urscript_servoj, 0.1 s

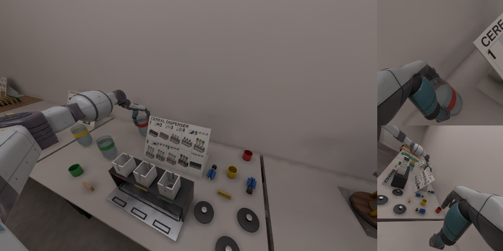R joints 126 91 -97 111 -51 57 130, 578 -421 364, 13 22 -97, 49 83 26, 60, tips 21 3 153, 21 112 154, 8 55 93. L joints 95 65 -77 55 106 -51 -35, 819 689 168, 1 0 -100, -96 28 -1, 82, tips 22 -7 153, 30 -109 155, 6 -110 155. Torso joints 480. Base. Camera 198 35 682, 76 33 -56, 39 -92 0
servoj([2.1944, 1.5929, -1.6967, 1.9312, -0.8901, 1.0018, 2.2723]) # right
rq_move(127) # right
set_thumb([0.021, 0.003, 0.153]) # right
set_index([0.021, 0.112, 0.154]) # right
set_middle([0.008, 0.055, 0.093]) # right
servoj([1.6664, 1.1308, -1.3456, 0.9622, 1.8546, -0.8879, -0.6113]) # left
rq_move(80) # left
set_thumb([0.022, -0.007, 0.153]) # left
set_index([0.030, -0.109, 0.155]) # left
set_middle([0.006, -0.110, 0.155]) # left
set_torso([0.480])
set_base([0.000, 0.000, 0.0000])

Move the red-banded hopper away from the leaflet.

servoj([2.1941, 1.5919, -1.6970, 1.9302, -0.8901, 1.0016, 2.2723]) # right
rq_move(126) # right
set_thumb([0.021, 0.004, 0.153]) # right
set_index([0.021, 0.113, 0.154]) # right
set_middle([0.008, 0.055, 0.092]) # right
servoj([1.6451, 1.1189, -1.3409, 0.9474, 1.8523, -0.8656, -0.6257]) # left
rq_move(112) # left
set_thumb([0.022, -0.026, 0.153]) # left
set_index([0.030, -0.096, 0.155]) # left
set_middle([0.006, -0.102, 0.154]) # left
set_base([0.000, 0.000, -0.0001])
